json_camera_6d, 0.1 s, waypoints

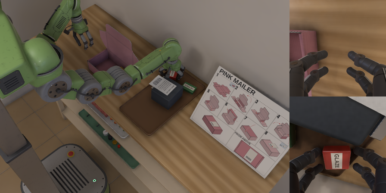R 144 -122 1627, 8 39 92, -96 -23 18, 61, tips 18 -39 147, 18 38 146, -18 39 146, -18 -38 147. L -325 -285 1670, 12 69 71, -68 -46 57, 38, tips 18 27 147, 18 -27 146, -18 -27 146, -18 27 147. Base. Camera 2110, 0 -60 -80
{"right": {"position": [0.144, -0.122, 1.627], "rotation": [-0.279, 0.894, -0.352, -0.957, -0.227, 0.180], "gripper": 0.061, "thumb": [0.018, -0.039, 0.147], "index": [0.018, 0.038, 0.146], "middle": [-0.018, 0.039, 0.146], "ring": [-0.018, -0.038, 0.147]}, "left": {"position": [-0.325, -0.285, 1.670], "rotation": [-0.723, 0.554, -0.413, -0.680, -0.462, 0.569], "gripper": 0.038, "thumb": [0.018, 0.027, 0.147], "index": [0.018, -0.027, 0.146], "middle": [-0.018, -0.027, 0.146], "ring": [-0.018, 0.027, 0.147]}, "base": [0.000, 0.000, 0.000]}

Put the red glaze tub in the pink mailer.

{"right": {"position": [0.144, -0.122, 1.627], "rotation": [-0.292, 0.890, -0.351, -0.953, -0.240, 0.184], "gripper": 0.051, "thumb": [0.018, -0.033, 0.147], "index": [0.018, 0.033, 0.146], "middle": [-0.018, 0.034, 0.146], "ring": [-0.018, -0.033, 0.147]}, "left": {"position": [-0.325, -0.285, 1.670], "rotation": [-0.723, 0.554, -0.413, -0.680, -0.462, 0.570], "gripper": 0.038, "thumb": [0.018, 0.026, 0.147], "index": [0.018, -0.027, 0.145], "middle": [-0.018, -0.026, 0.147], "ring": [-0.018, 0.026, 0.147]}, "base": [0.000, 0.000, 0.000]}
